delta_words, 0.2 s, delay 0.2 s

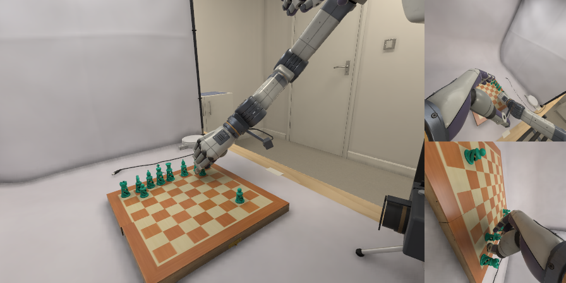R -48 281 600, -52 78 34, -59 -3 -81, 17, tips 15 24 125, 15 69 126, 7 44 74, -9 40 66, -21 39 59. L 182 -104 415, -27 57 77, 94 0 33, 96, tips 15 12 123, 21 -106 124, 4 -106 125, -13 -107 122, -28 -104 102. Camera 325, -2 31 95, 100 7 0

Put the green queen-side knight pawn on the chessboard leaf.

R right 0 close 15t500511500i501489500m500500500r500499500l500500500 L right 0
